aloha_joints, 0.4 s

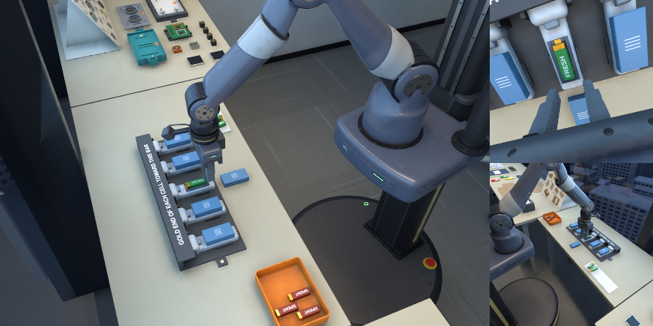R joints 22 52 85 0 43 -10, 499 -181 65, 0 -1 -100, -20 -98 1, 33. Torso joints 530. Base. Camera 863 532 933, -38 -57 -73, -83 55 0
[0.389, 0.900, 1.489, -0.009, 0.751, -0.177, 0.30, 0.530, 0.000, 0.000, 0.000]

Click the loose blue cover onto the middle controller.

[0.419, 0.838, 1.728, -0.010, 0.580, -0.206, 0.43, 0.529, 0.000, 0.000, 0.000]
